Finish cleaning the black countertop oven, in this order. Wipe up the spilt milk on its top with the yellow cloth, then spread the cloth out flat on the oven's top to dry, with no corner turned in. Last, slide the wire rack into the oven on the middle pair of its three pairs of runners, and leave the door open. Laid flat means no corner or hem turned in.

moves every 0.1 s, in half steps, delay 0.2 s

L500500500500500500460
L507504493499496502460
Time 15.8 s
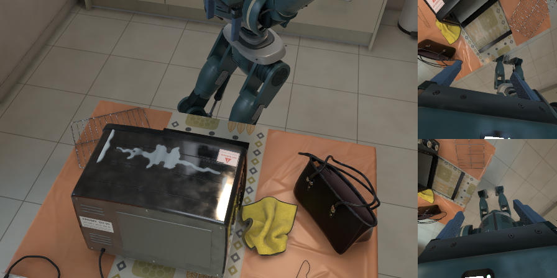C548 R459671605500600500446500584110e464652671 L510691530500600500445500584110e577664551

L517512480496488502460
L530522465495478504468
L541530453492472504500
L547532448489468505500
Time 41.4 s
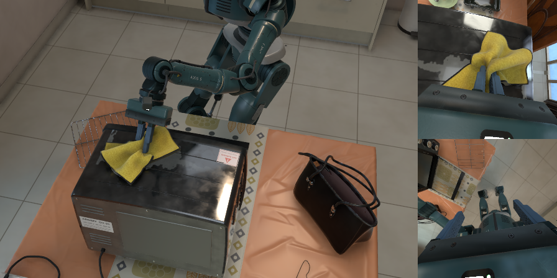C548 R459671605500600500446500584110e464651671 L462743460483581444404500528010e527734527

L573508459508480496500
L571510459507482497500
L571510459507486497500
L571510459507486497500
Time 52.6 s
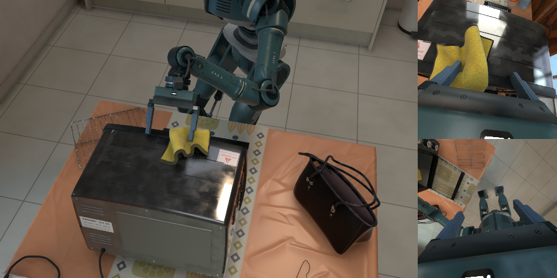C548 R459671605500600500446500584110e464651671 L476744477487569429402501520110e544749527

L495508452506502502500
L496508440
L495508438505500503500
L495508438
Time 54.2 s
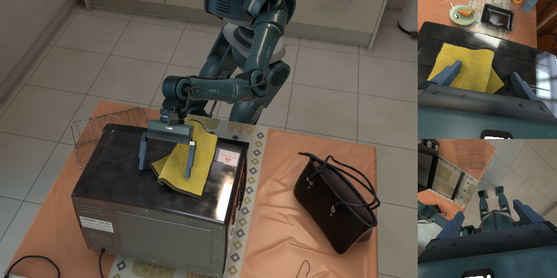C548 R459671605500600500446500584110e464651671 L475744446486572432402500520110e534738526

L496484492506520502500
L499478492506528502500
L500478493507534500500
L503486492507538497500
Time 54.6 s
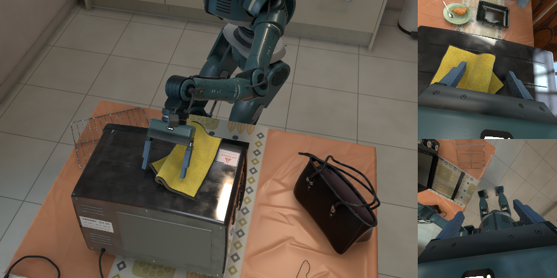C548 R459671605500600500446500584110e464652671 L474742444480574436404499529086e534737525

L503494492508538496500
L503500492508536496500
L503502495505534496500
L502508497504530498500
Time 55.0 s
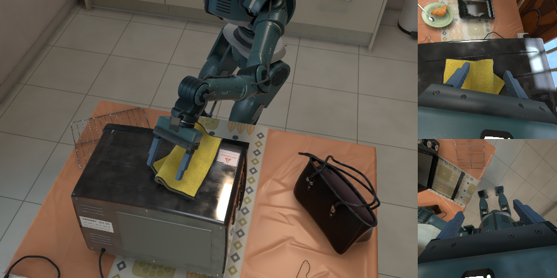C548 R459671605500600500446500584110e464651671 L475740443466578448416499554076e535732524

L502516497504522498500
L501520498
L500520500
L500512500500500500500
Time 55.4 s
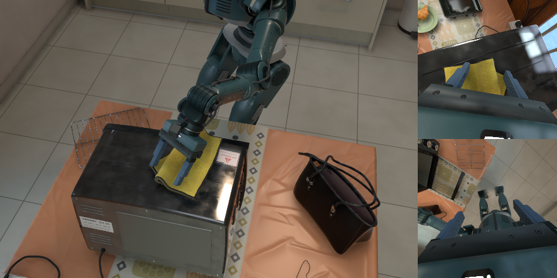C548 R459671605500600500446500584110e464651671 L476743442458581459428498569076e535728524

hold
hold
hold
hold
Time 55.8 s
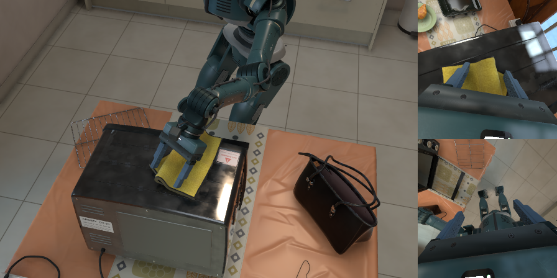C548 R459671605500600500446500584110e464651671 L476744442458581458428498569076e535729524

L502504501500504497500
L502506504495512494500
L504506505495512494500
L503508502
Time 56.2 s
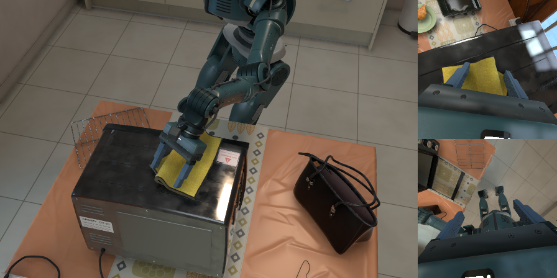C548 R459671605500600500446500584110e464651671 L476744443458581459431501572076e535729524

hold
hold
hold
L501510498501500498505
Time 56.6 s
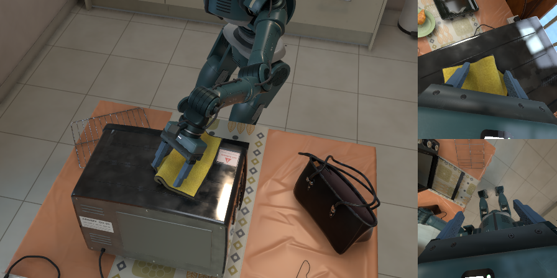C548 R459671605500600500446500584110e464651671 L476744443457580459432502574076e536730524

L500510497501494498500
L496510495500488497500
L493510493500480497500
L491512491500474497507
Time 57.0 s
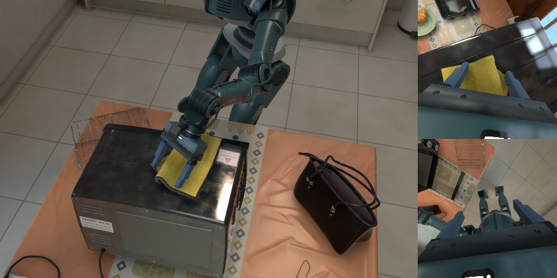C548 R459671605500600500446500584110e464651671 L476744443458580458430501572081e536730524

L491512489498472499500
L490510490498470499511
L491510489498470499500
L488510489498472499500
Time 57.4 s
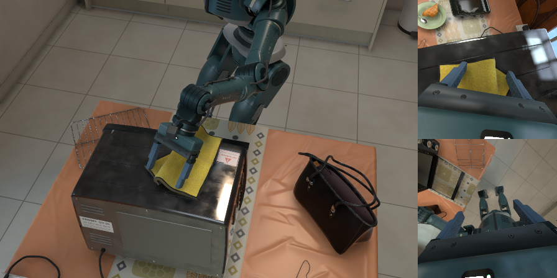C548 R459671605500600500446500584110e464651671 L475744441466580451419501558092e534730524

L488508489496472499500
L488508489496470499511
L488508489496470499500
L488508489497472498500
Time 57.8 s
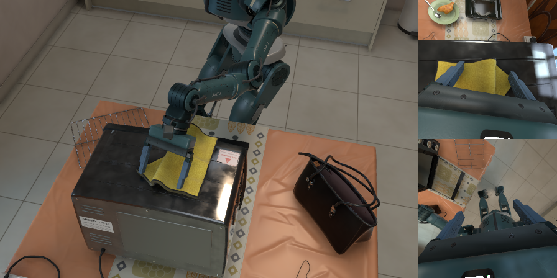C548 R459671605500600500446500584110e464651671 L472744439477578442407501538107e528728526

L490508490497478498500
L493508493498482499500
L496508495
hold
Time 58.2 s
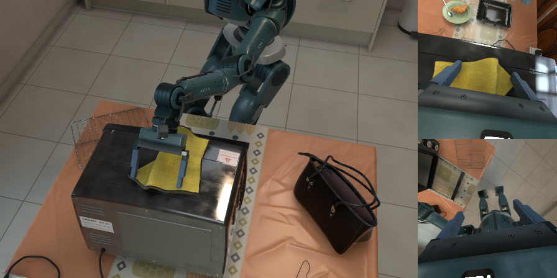C548 R459671605500600500446500584110e464651671 L470744438486577438403501524110e523725528

hold
hold
L501508506
L503510517
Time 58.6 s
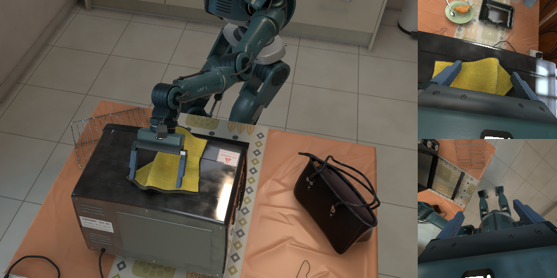C548 R459671605500600500446500584110e464651671 L470744438487577437402501521110e521724528

L505510531
L508512545
L507512552
L509512553
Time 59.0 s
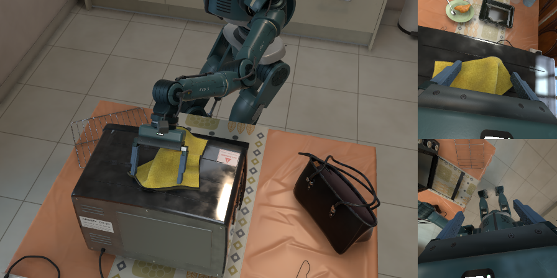C548 R459671605500600500446500584110e464651671 L470744442487577437402501521110e524729527

L509512553502498497500
L509514553
L506514553502500497500
L507512552
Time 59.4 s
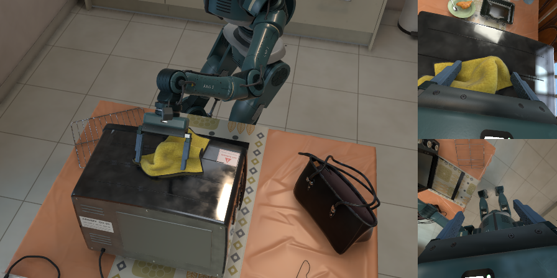C548 R459671605500600500446500584110e464651671 L472744455488576436402501520110e532740527

L507514552
L506514553
L508512555
L509512553
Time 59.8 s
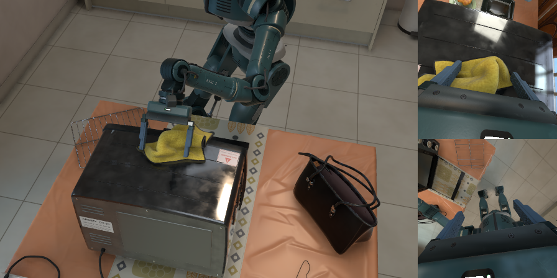C548 R459671605500600500446500584110e464651671 L474744466488576436402501520110e536745527

L506512546502500497500
L505512538
L503512524
hold
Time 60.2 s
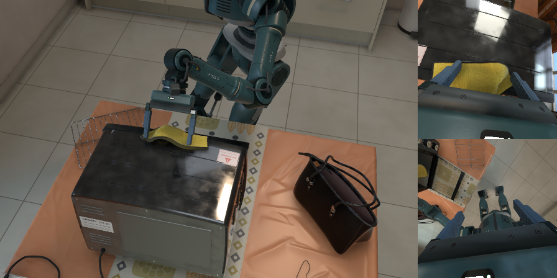C548 R459671605500600500446500584110e464651671 L475744474488575436402501520110e538748528

L500512503
hold
hold
hold
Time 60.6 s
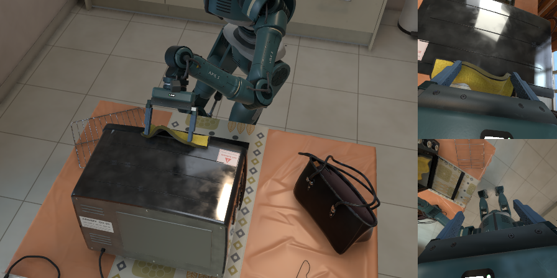C548 R459671605500600500446500584110e464651671 L475744476488576436402501520110e539748528

hold
hold
hold
hold
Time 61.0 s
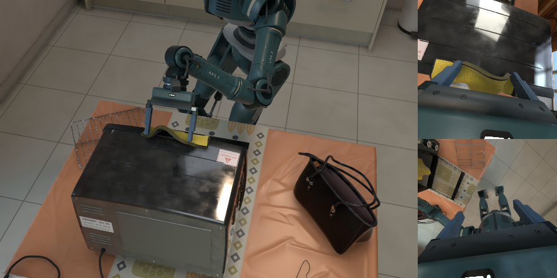C548 R459671605500600500446500584110e464651671 L475744476488576436402501520110e539748528

hold
hold
hold
hold
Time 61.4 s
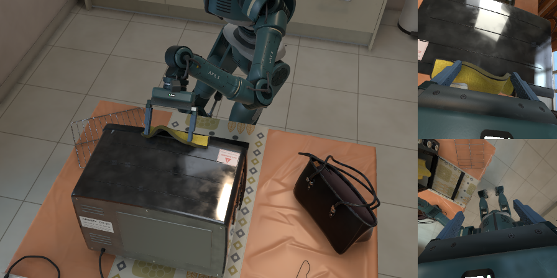C548 R459671605500600500446500584110e464651671 L475744476488576436402501520110e539748528

hold
hold
hold
hold
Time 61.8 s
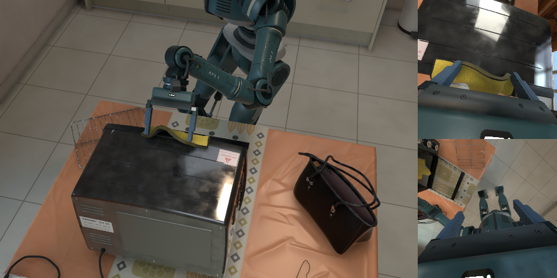C548 R459671605500600500446500584110e464651671 L475744476488576436402501520110e539748528

hold
hold
hold
hold
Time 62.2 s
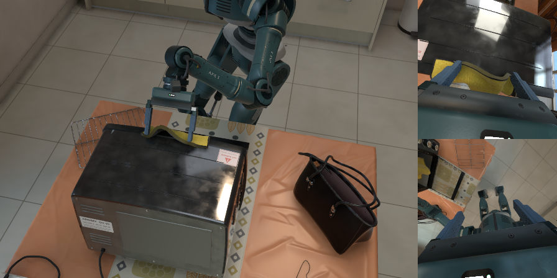C548 R459671605500600500446500584110e464651671 L475744476488576436402501520110e539748528

hold
hold
hold
hold
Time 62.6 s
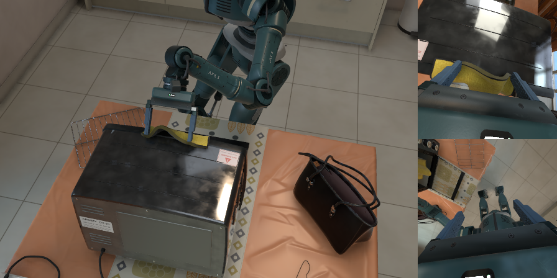C548 R459671605500600500446500584110e464651671 L475744476488576436402501520110e539748528

hold
hold
hold
hold
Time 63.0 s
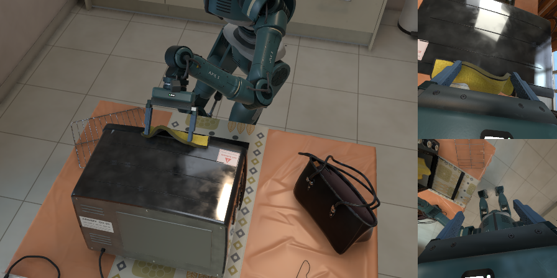C548 R459671605500600500446500584110e464651671 L475744476488576436402501520110e539748528

hold
hold
hold
hold
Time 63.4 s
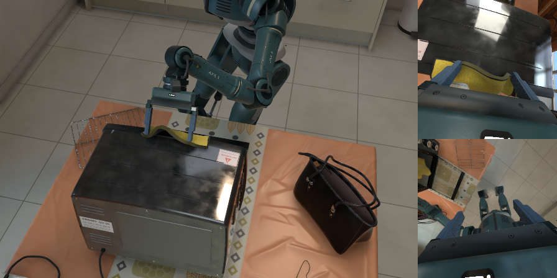C548 R459671605500600500446500584110e464651671 L475744476488576436402501520110e539748528

L499512494
L497512483
L494512467
L490512451
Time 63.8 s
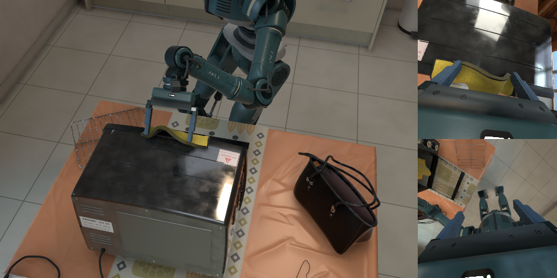C548 R459671605500600500446500584110e464651671 L475744476488576436402501520110e539748528

L491512444
L491512444
L490512441
L490512441
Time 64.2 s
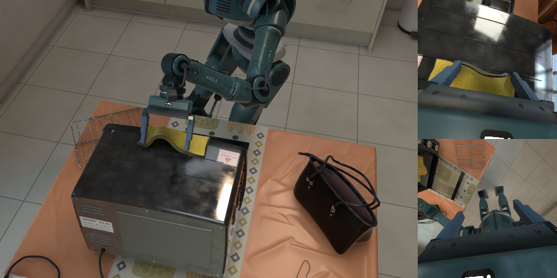C548 R459671605500600500446500584110e464651671 L473744465488576437402501520110e535745527

L490512441
L491512444
L491512444
L490512441
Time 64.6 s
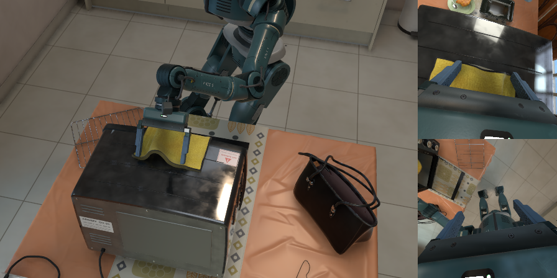C548 R459671605500600500446500584110e464651671 L471744455488576437402501520110e532741527

L491512447
L493512458
L496512470
hold
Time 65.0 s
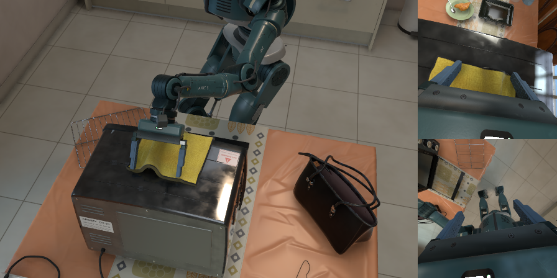C548 R459671605500600500446500584110e464651671 L469744444488576437402501520110e524732528

hold
hold
hold
L502512494501498498500
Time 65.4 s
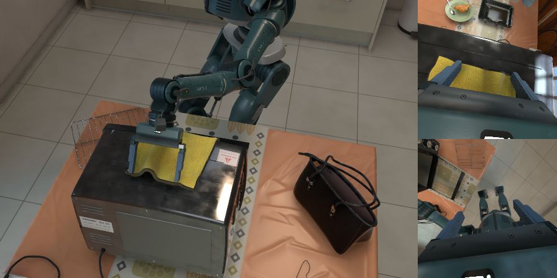C548 R459671605500600500446500584110e464651671 L469744443488576436402501520110e523730528

hold
L502512497
L502512497501500498500
hold
